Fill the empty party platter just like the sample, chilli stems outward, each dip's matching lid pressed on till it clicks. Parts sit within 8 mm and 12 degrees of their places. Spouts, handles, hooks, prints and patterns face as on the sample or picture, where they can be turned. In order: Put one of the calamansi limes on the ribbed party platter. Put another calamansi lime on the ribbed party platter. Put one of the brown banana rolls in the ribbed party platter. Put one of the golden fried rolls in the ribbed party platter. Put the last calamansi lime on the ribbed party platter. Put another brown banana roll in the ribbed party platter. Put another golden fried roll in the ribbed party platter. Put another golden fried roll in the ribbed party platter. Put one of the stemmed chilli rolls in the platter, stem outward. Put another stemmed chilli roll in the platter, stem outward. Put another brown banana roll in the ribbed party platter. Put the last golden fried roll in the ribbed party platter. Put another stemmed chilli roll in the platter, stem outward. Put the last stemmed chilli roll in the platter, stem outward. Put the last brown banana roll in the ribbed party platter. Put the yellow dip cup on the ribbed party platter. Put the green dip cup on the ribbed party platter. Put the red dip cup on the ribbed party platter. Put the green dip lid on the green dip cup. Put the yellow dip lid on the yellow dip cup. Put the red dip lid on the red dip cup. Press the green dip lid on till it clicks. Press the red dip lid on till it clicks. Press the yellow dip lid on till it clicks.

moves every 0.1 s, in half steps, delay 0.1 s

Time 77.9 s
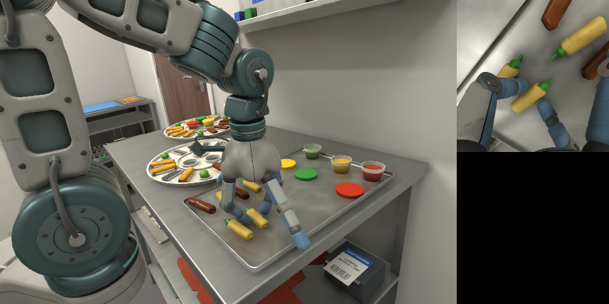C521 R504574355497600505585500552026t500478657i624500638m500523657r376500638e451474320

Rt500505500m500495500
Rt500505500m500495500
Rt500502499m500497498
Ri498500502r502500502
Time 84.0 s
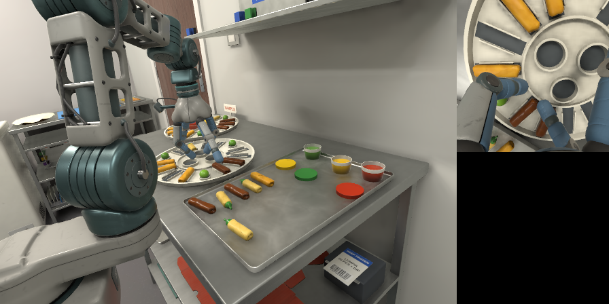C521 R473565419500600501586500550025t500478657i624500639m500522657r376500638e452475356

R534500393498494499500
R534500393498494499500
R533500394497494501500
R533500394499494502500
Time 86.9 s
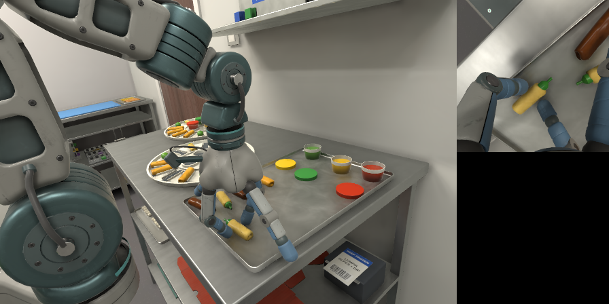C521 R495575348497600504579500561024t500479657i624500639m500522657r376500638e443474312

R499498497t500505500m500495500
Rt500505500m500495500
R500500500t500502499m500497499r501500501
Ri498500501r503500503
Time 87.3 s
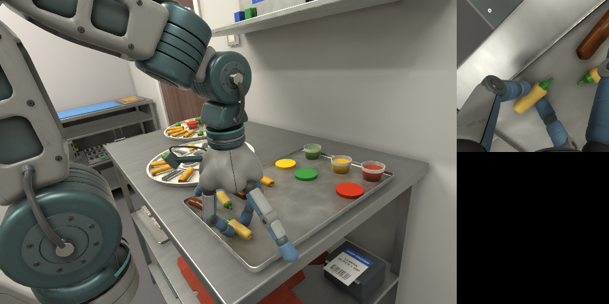C521 R494574348497600504579500561017t500483658i624500639m500519658r376500638e443474312

Ri498500502r504500504
Ri497500503r505500504
Ri495500504r504500503
Ri497500503r502500502
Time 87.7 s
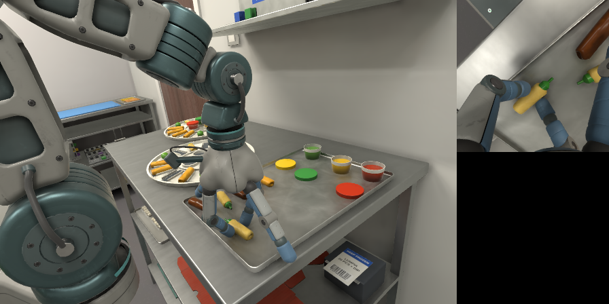C521 R495574348497600504579500561017t500483657i621500641m500519658r381500642e443474312

R500496500r502500501
R500492500i498500501
R498476503i500500499
R493460514
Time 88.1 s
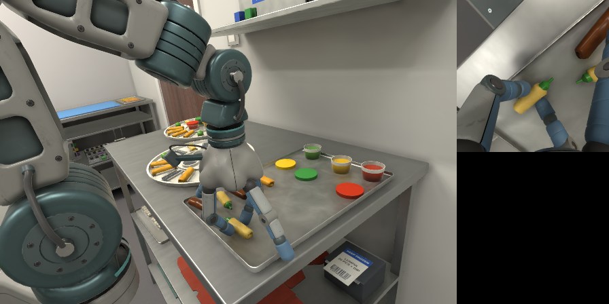C521 R495572348497600504579500561017t500483657i617500644m500519658r384500644e442474311

R481458545500498500500i499500501
R469464578500496500500
R461478597
R457490599498496499500
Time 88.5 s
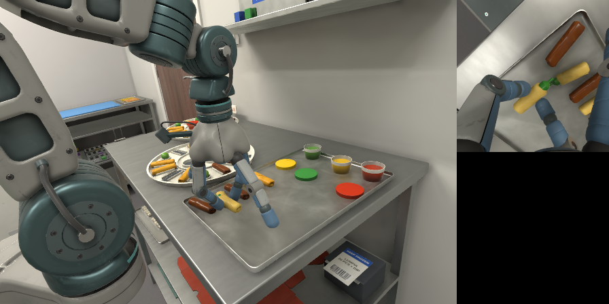C521 R489565362498600504578500563017t500483657i617500644m500519658r384500644e441475313

R457498599
R458500602500496500500
R458500602500496500500
R459500600500496500500
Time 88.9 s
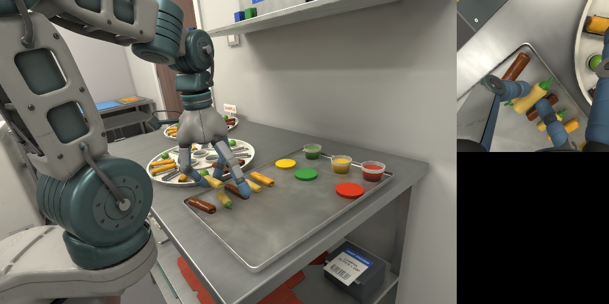C521 R480564383498600502576500565017t500483657i617500645m500519658r384500644e446474324

R459502600500496500500
R458500602500496500500
R458500602500496500500
R459500600500496500500
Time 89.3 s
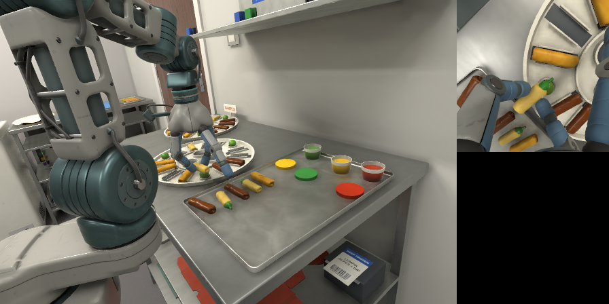C521 R472564402498600501575500567017t500483657i616500645m500519658r384500644e449474336

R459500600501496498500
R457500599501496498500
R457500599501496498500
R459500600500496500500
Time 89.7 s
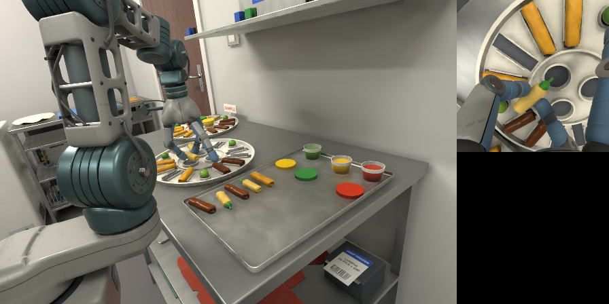C521 R462564426499600500573500569017t500483657i616500645m500519658r384500644e449475359

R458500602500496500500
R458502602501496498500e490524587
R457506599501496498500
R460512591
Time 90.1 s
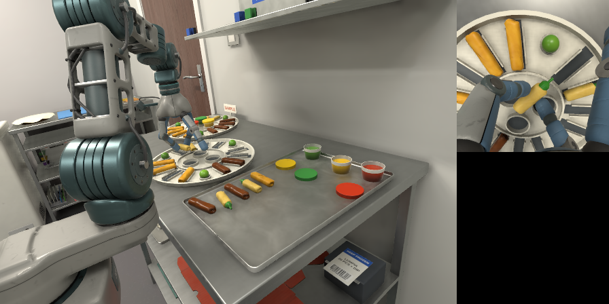C521 R453565448500600500571501571016t500483657i616500645m500518657r384500644e447480379

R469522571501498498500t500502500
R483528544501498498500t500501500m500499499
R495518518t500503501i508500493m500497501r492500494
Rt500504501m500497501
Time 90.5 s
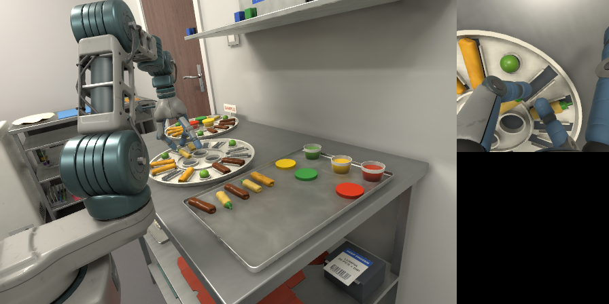C521 R448569458500600499570500572013t500485657i617500644m500516657r383500644e444484389

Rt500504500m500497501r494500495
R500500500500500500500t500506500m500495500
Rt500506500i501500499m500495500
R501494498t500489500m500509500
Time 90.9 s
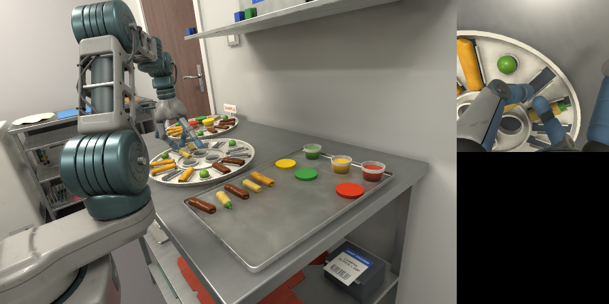C521 R448570459500600499570500572001t500491658i624500638m500511658r376500638e444484390

R504480493500502500500t500486500m500512500
R511472481500508500500
R524478454500518500500
R533492437502522501500
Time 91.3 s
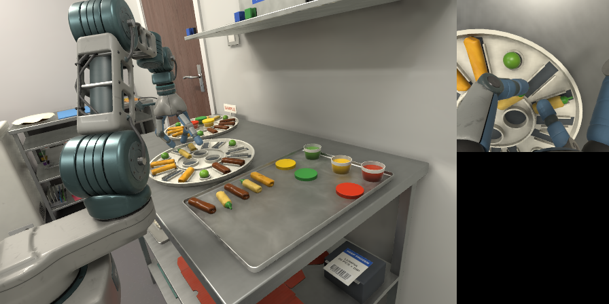C521 R451565454500600500574500567026t500478658i624500638m500522658r376500638e445482385

R529508447502518501500
R516514470500512500500
R505510489
R502502497
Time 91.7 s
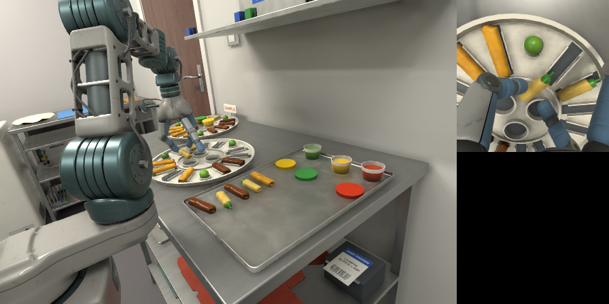C521 R455567446500600501580500560027t500477658i624500638m500523658r376500638e447480378

hold
hold
R499502504499498504500
R499504509497498508500
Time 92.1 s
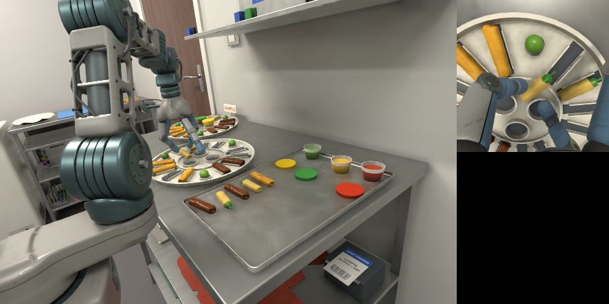C521 R455567446500600500580500560027t500477658i624500638m500523658r376500638e447480378

R500508507498496511500
R499510504499496509500
R501510503499496512500
R501512506497496515500
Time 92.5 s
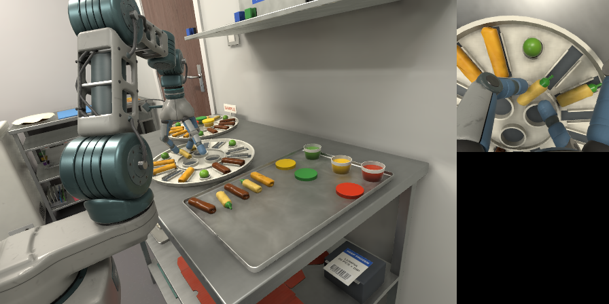C521 R454569448493600499578506562027t500477658i624500638m500523658r376500638e449481381

R502512504497498515500
R502512501497500512500
R503508499498500511500
R503506499497500508500
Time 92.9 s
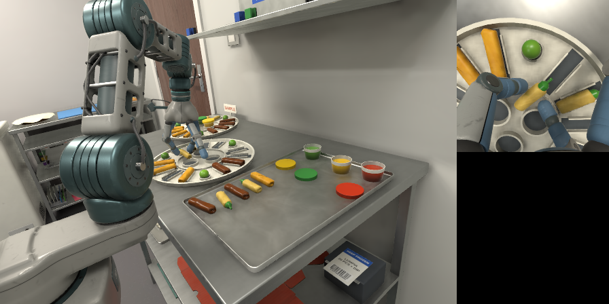C521 R455571448484599496577515562027t500477658i624500638m500523658r376500638e453483384

R500502500499500504500
hold
hold
hold
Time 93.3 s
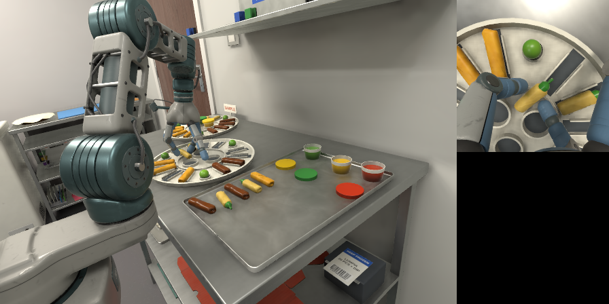C521 R455572448481598496576518562027t500477658i624500638m500523658r376500638e454484385

hold
hold
Rm500499500
hold
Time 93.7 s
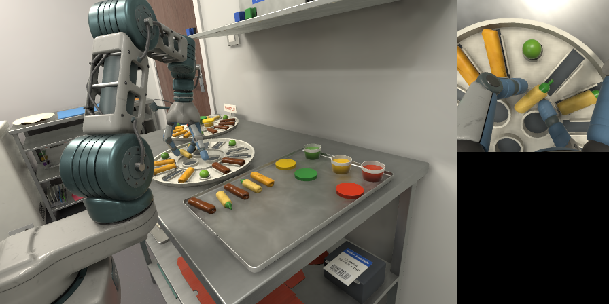C521 R455572448481598496576518562027t500477658i624500638m500523658r376500638e454484385

R500500500t500506500m500494500
hold
R501502498t500506500m500494500
Rt500506499m500494499
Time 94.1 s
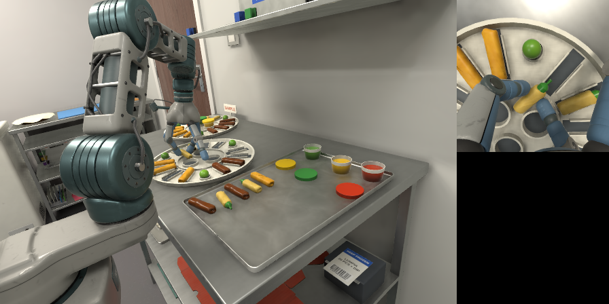C521 R455572448481598496576517562018t500482658i624500638m500520658r376500638e454484385

Rt500502499m500497499
Rt500502498i497500503m500496498r503500503
Ri495500504r504500503
Rt500502499i494500505r504500504
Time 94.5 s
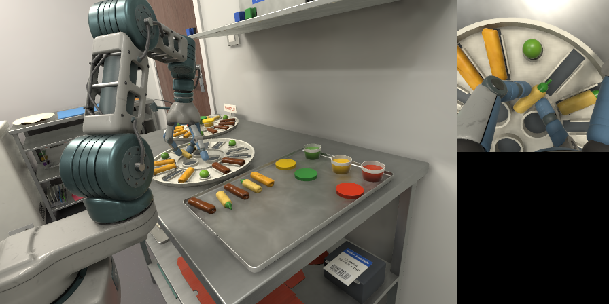C521 R455572448481598496576517563016t500483657i623500639m500518658r377500639e454484385

Rm500497498r504500504
hold
hold
R502496501i498500501r499500499
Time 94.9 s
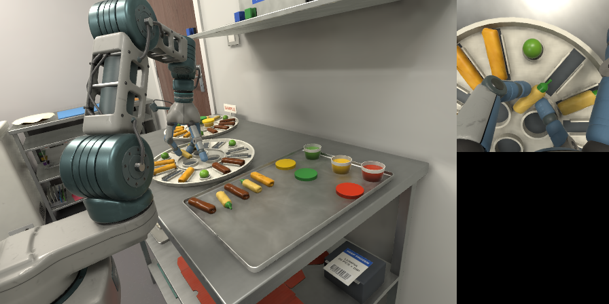C521 R455572448481598496576518563016t500483658i618500643m500518658r381500643e455484385

R500492500
R498482503501498496500
R492474509503496492500
R483478522505494482500
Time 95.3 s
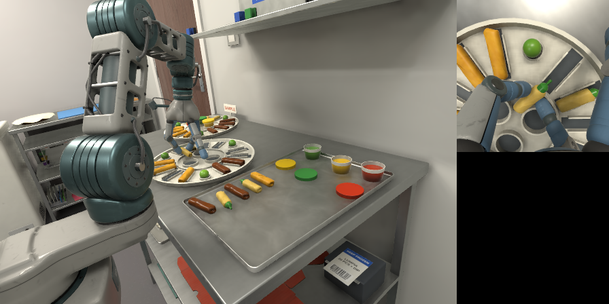C521 R454569449484599496576515564016t500483658i616500644m500518657r380500642e453483384

R474488531506492473500
R469496535510490468500
R472502534510490468500
R478508526508492474500
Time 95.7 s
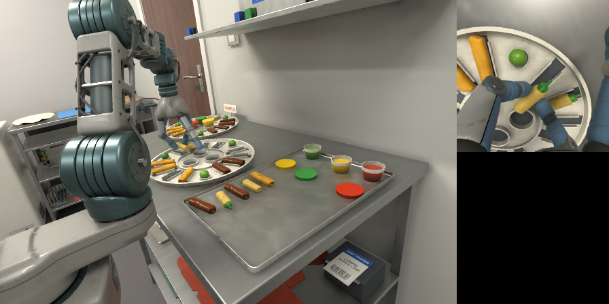C521 R450567456504600502573496569016t500483658i616500644m500518657r380500642e443482386

R485512519505494482500
R494510508504496491500
hold
R500500500501500498500
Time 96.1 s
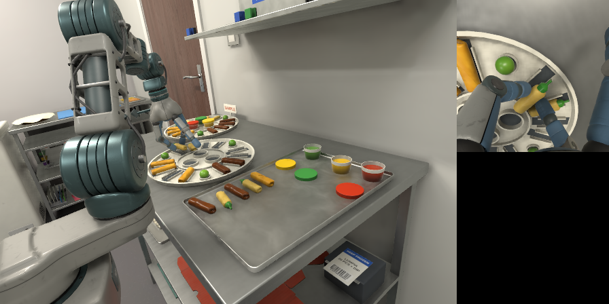C521 R448569458512599505570489571016t500483658i616500644m500518657r380500642e440482387

hold
hold
R497508501500504500500
R496516502500508500500
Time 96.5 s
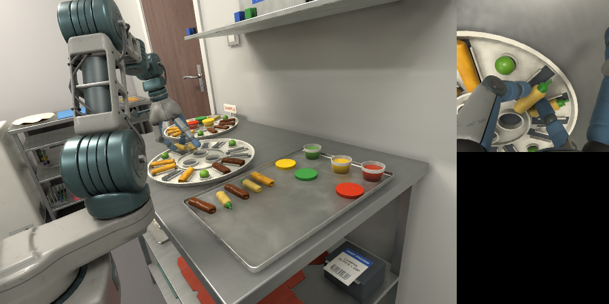C521 R448570458512599505571488570016t500483658i616500644m500518657r380500642e439482387

R496516502
R500512500
hold
hold
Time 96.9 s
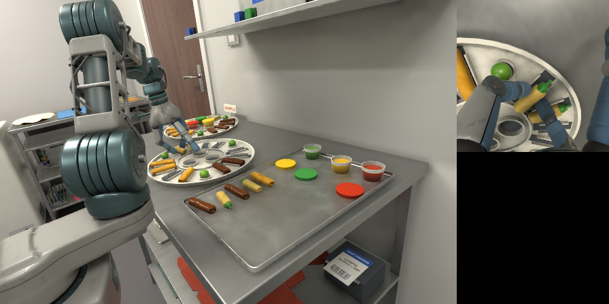C521 R447572459512599504572488568016t500483658i616500644m500518657r380500642e439483389

hold
R500502500t500501499m500498499
Rt500499500m500501500
R500502500t500498500m500502500
R501498498t500496500m500503500
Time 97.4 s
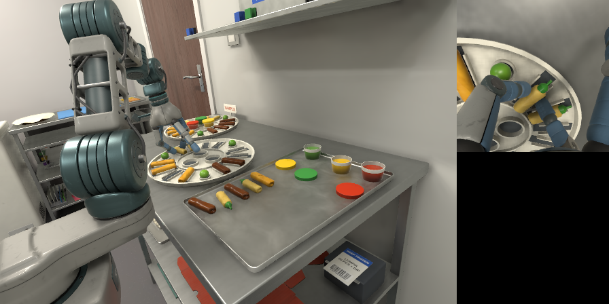C521 R447573459512599504572488568017t500483657i616500644m500519658r380500642e439483389

R502482494
R505464486t500497500i501500499m500501500
R515460457501500503500i504500497r498500498
R524470425498498503500i506500496r497500497
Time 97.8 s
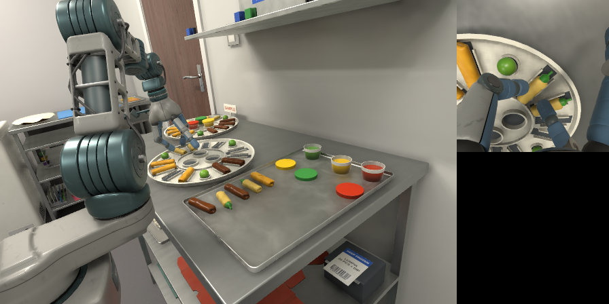C521 R448567455512599504572488568023t500479657i617500643m500521658r380500642e440481383

R532480406498498503500i506500496r496500497
R531490400498498503500
R532498399498496506500i502500498r498500498
R534500400
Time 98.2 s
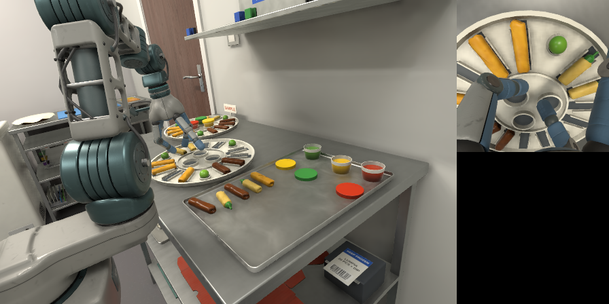C521 R454565437510599504571490569024t500479657i623500639m500521658r377500639e444477369

R534500400497498505500
R531500400497498505500
R534500400497498505500
R534500400497498505500
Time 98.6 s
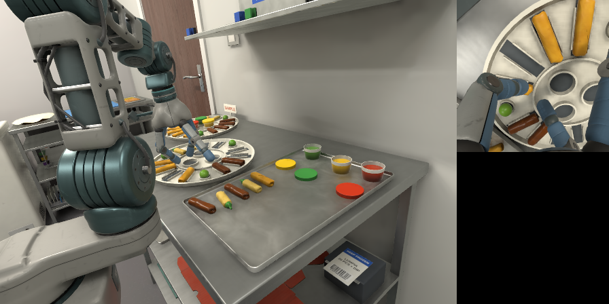C521 R462565413506600503570493571024t500479657i624500638m500521658r376500638e448474344

R533500401497496505500
R534500400e501502416
R534500400495498504500
R534500400497498505500
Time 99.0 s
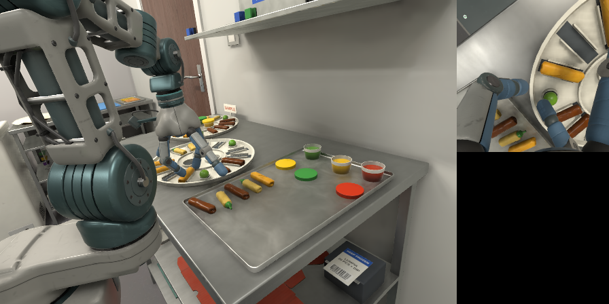C521 R468565394504600502569496573024t500479657i624500638m500521658r376500638e448474330

R530506405497498505500
R528512408498498503500
R523522431
R514528458497500501500e502496487
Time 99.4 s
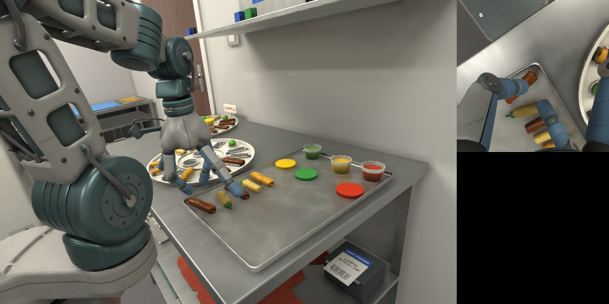C521 R475567373500600501567499574024t500479657i624500638m500521658r376500638e443476313

R507520483497500501500
hold
hold
hold
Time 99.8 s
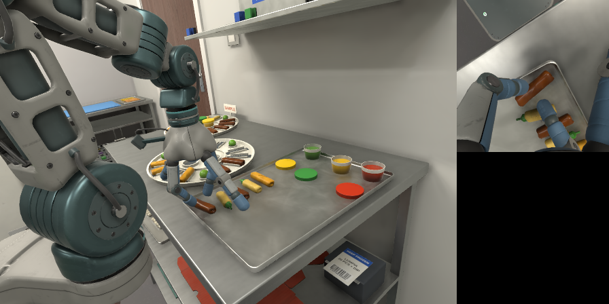C521 R476570371500600500567500574024t500479657i624500638m500521658r376500638e444475313

R502502504
R504504505
R504508505
R502510501
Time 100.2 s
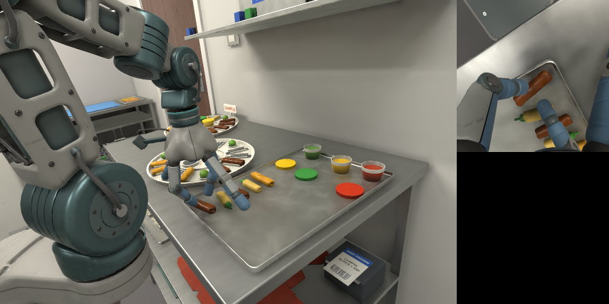C521 R476571371500600500567500574024t500479657i624500638m500521658r376500638e444475314

R500512500
R500512500
hold
R502502501
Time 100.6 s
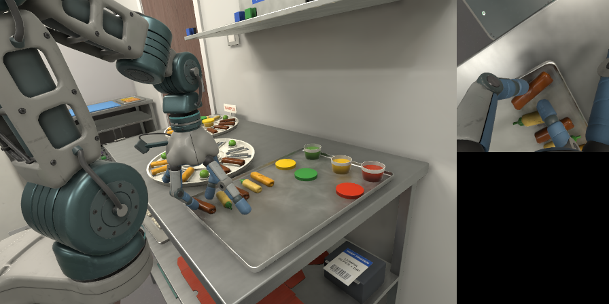C521 R476573371500600500567500574024t500479657i624500638m500521658r376500638e445475315

R506500506
R508500510
R508500510
hold
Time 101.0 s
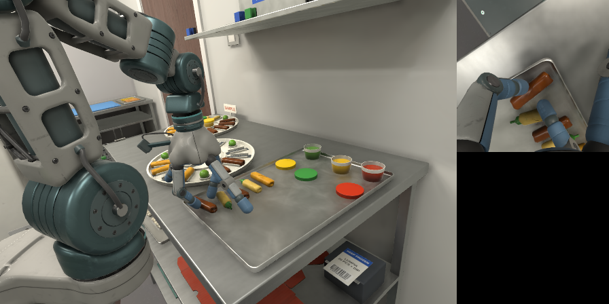C521 R478573373500600500567500574024t500479657i624500638m500521658r376500638e446474317

R500502500
R496504495
R496506495
R498508496
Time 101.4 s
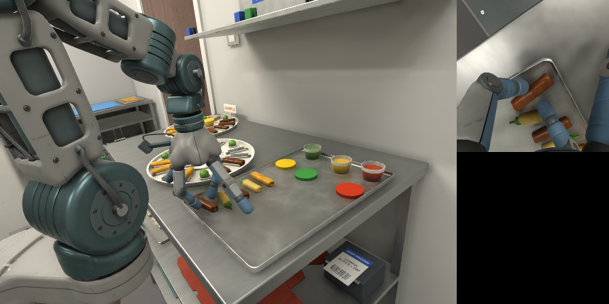C521 R477574372500600500567500574024t500479657i624500638m500521658r376500638e446474317

hold
hold
hold
R497500501t500505500m500495500
hold
